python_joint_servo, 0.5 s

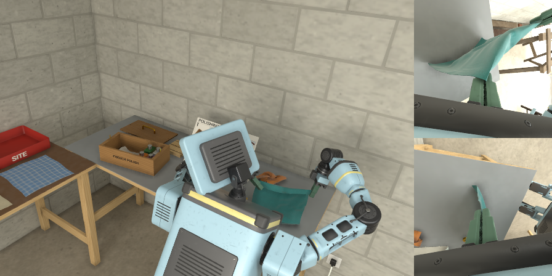R joints 144 39 -90 85 121 -105 -60, 514 -207 205, -18 16 -97, -92 -38 11, 2. L joints 107 30 -46 126 87 -84 -108, 422 16 201, 20 -68 -71, -39 -72 58, 2. Torso joints 333. Base. Camera -804 -409 1137, 75 45 -48, 54 -84 6
right.servo_j([2.517, 0.686, -1.574, 1.484, 2.107, -1.828, -1.051])
right.gripper.move(0.002)
left.servo_j([1.873, 0.527, -0.802, 2.199, 1.516, -1.465, -1.892])
left.gripper.move(0.002)
torso.move(0.333)
base.move(0.000, 0.000, 0.000)

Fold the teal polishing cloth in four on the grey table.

right.servo_j([2.450, 0.595, -1.586, 1.349, 2.028, -1.759, -1.134])
right.gripper.move(0.003)
left.servo_j([1.812, 0.576, -0.822, 2.116, 1.474, -1.441, -2.074])
left.gripper.move(0.003)
